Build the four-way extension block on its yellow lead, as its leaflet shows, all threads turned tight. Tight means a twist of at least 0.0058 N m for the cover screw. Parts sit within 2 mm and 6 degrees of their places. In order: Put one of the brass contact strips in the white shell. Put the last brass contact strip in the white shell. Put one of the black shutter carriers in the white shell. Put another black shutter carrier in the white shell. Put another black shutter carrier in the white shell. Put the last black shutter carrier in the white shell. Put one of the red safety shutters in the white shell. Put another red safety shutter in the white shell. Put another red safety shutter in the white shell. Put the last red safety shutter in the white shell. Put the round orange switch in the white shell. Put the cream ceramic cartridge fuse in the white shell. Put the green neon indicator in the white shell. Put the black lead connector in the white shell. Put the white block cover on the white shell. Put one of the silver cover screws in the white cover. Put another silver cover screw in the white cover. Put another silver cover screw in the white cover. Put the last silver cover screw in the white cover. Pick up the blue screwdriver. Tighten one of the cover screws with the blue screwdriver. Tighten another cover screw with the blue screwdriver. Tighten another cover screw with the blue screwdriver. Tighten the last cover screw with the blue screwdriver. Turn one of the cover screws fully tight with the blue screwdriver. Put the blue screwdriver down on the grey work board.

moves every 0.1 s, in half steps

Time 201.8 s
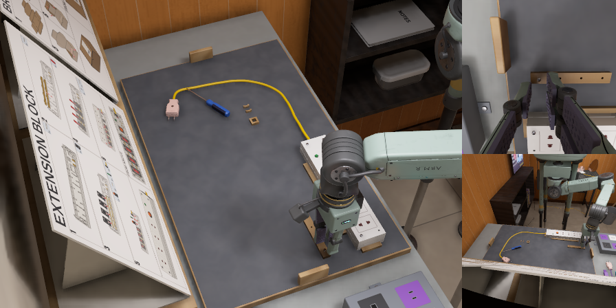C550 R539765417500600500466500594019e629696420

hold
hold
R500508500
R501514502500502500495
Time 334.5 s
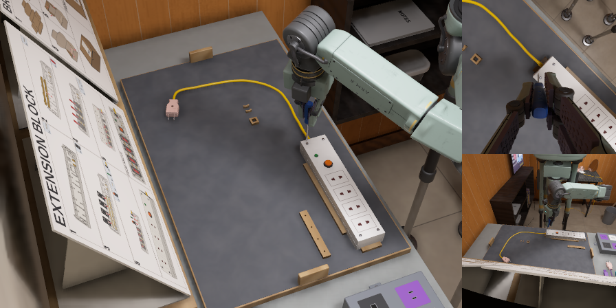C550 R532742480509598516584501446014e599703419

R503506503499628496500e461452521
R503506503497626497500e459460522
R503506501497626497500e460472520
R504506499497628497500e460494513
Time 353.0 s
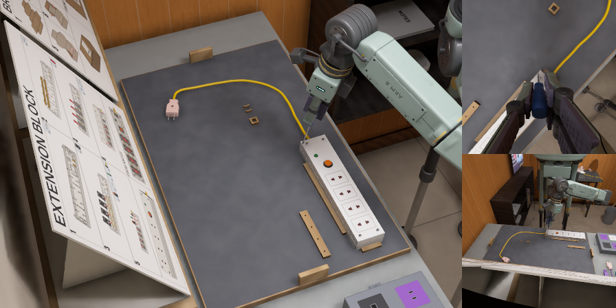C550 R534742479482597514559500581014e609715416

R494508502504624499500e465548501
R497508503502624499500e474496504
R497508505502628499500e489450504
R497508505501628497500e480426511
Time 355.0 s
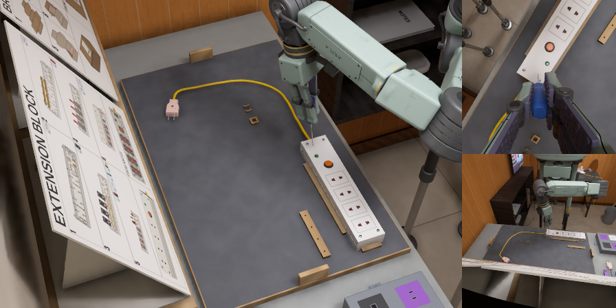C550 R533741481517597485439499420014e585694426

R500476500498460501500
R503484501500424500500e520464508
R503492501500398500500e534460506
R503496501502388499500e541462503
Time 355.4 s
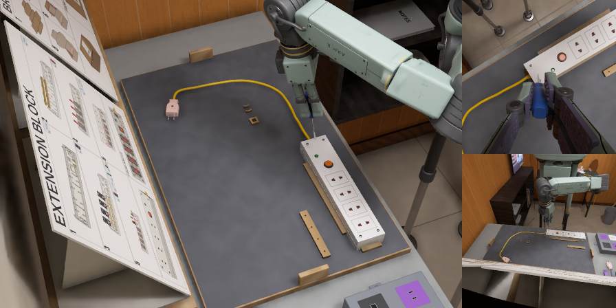C550 R534738481523597496491498400014e589687427

R501496502502386499500e540488493
R501496502500384500500e539512483
R501498502500386500500e542520480
R501498502500384500500e548520480
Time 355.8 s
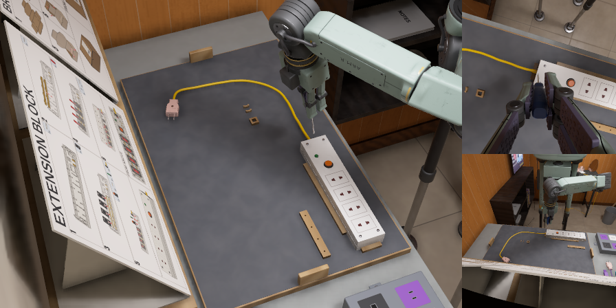C550 R534737482518597515568498427014e597687425

R501498502500384500500e551520481
R501498502500386500500e554518484
R500498500500386500500e553518487
R499498498500384500500e551518489
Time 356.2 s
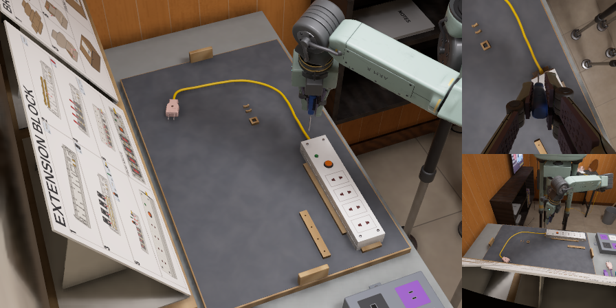C550 R534737482501597523600499500014e608691421

R499498498500384500500e552500498
R500498500500384500500e547492501
R500498500500386500500e534498499
R499498498500386500500e522496501
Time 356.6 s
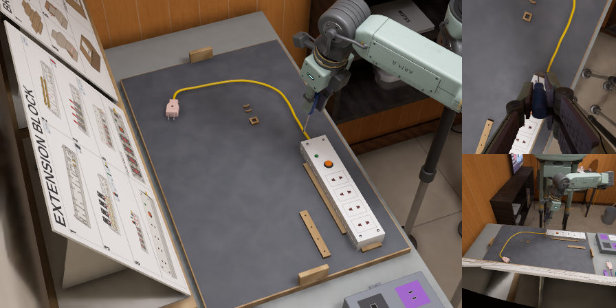C550 R534736482484597517568499573014e617691421

R499500498502384499500e507496502
R501498497500382500500e492492503
R501498497500382500500e475496500
R501500497500386500500e456500500
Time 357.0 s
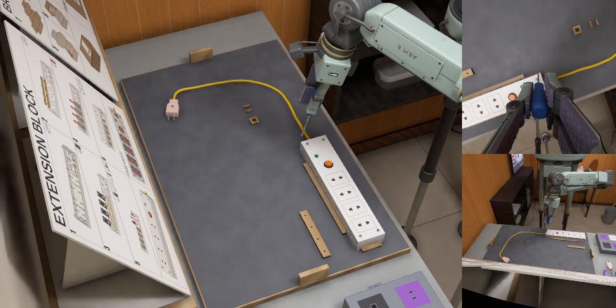C550 R534736481477597499491499600014e616689422

R501502497500388500500e446498503
R501500497500394500500e453480511
R504502499500414500500e459484511
R502506499500440500500
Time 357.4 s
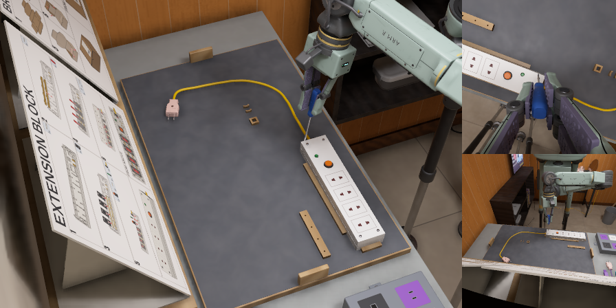C550 R535736481482597485431498573014e606687423

R502506499500468500500
R500502500500488500500
hold
hold
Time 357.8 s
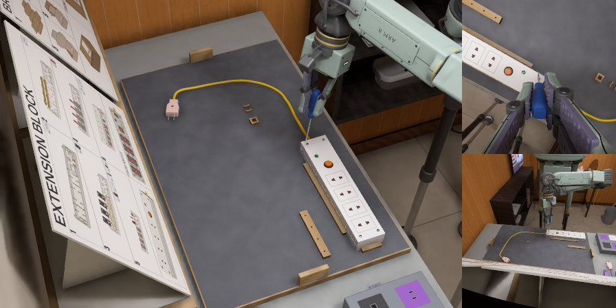C550 R534737481484597483425499566014e605685424

R500494500e496504499
R500486500
R498488501500498500500
R498496501497498499500
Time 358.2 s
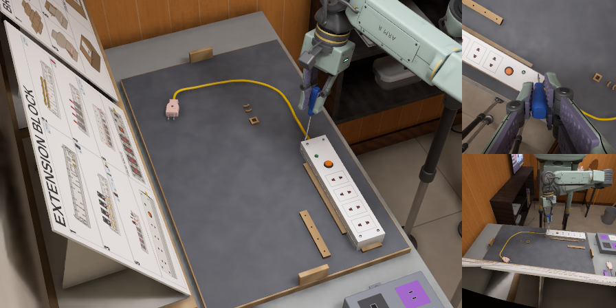C550 R534735481484597483424499565014e605685424

hold
hold
hold
R500512500499500503500
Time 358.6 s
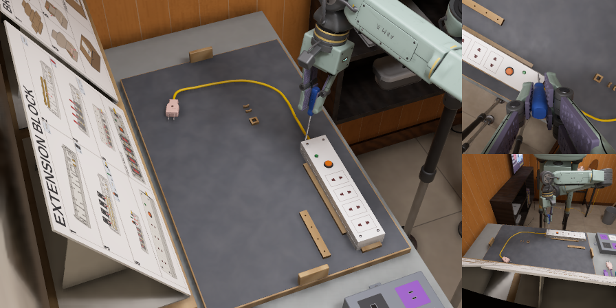C550 R534735481484597482424500565014e604684425

R501522502497500505500
R501528502496500506500e494512496
R501526502494500506500e487520494
R501522502e485524492
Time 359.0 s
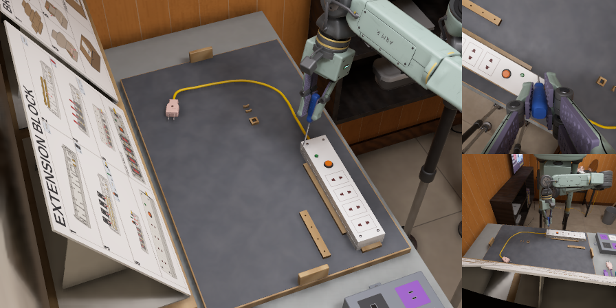C550 R534741481480596478424499565014e603687424

R501516502e487526492
Re490516495
hold
hold
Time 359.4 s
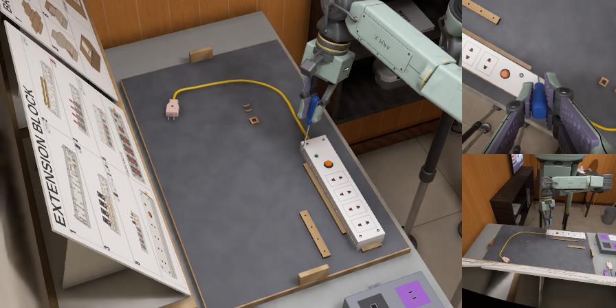C550 R534742481480596478424499565014e601690422

hold
R500502500
hold
R500502500
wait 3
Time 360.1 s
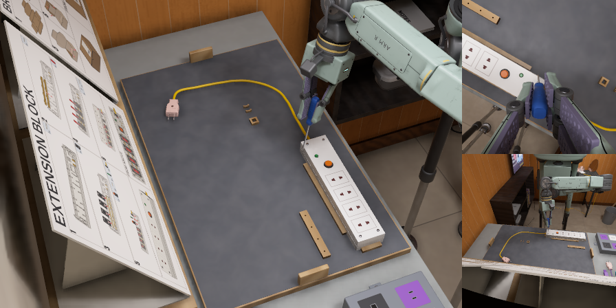C550 R534743481480596478424499565014e601690422

R500486500
R500472500
R501470497
R501480497
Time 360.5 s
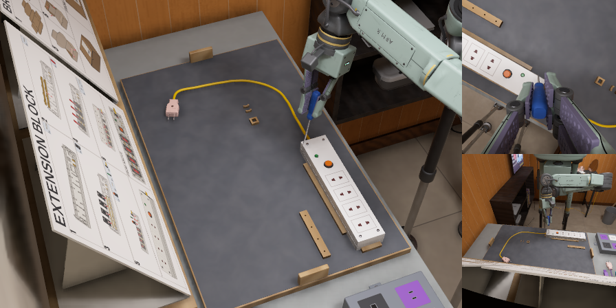C550 R534738481480596478424499565014e602689423

R501490497
R500496500499500498500
hold
hold
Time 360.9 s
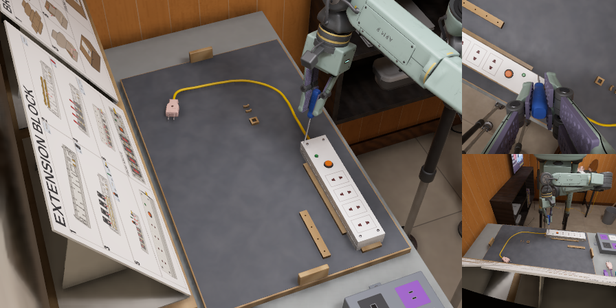C550 R534737481481596478424499565014e602688423

R500494500502500499500
R500488500
R500490500501500497500
hold
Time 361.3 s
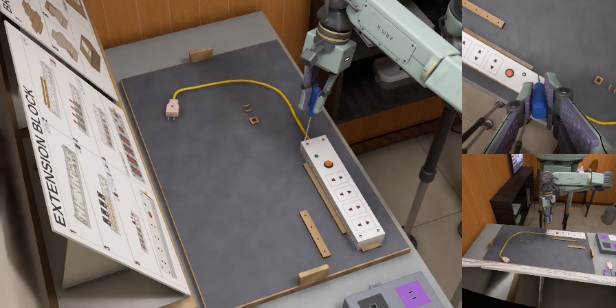C550 R535735481482596479424500565014e602688423

R498500501
hold
hold
hold
R500510500
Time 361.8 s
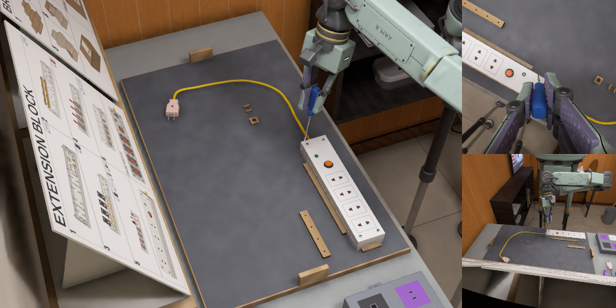C550 R534735481482596479424500565014e601688423

R501520502500498500500
R501528502
R501528502498500501500
R500522500
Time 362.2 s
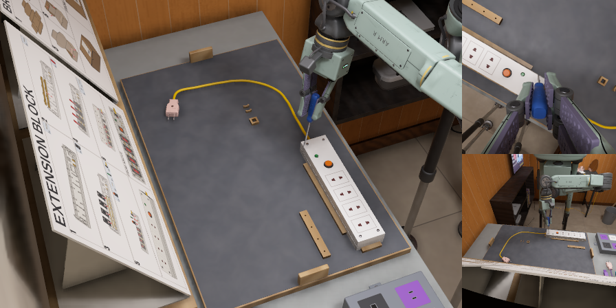C550 R534741481482596478424500565014e601689423

R500514500
R500508500
hold
R500500500
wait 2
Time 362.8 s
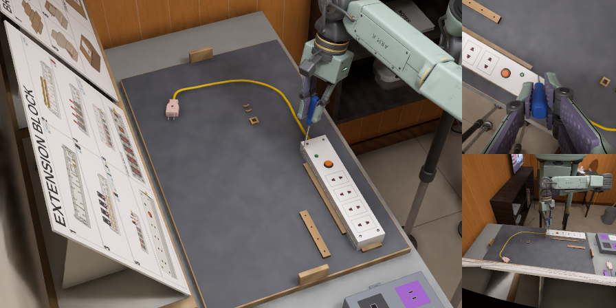C550 R534742481482596478424500565014e600689423

R500502500
hold
R500502500
hold
hold
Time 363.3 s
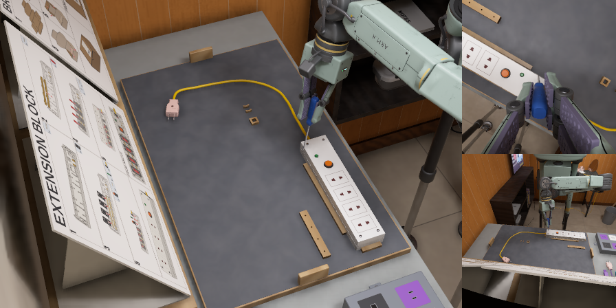C550 R534743481482596478424500565014e600689423

R500486500500496500500
R500472500502490499500
R499472498507466496500
R499480496513440494500
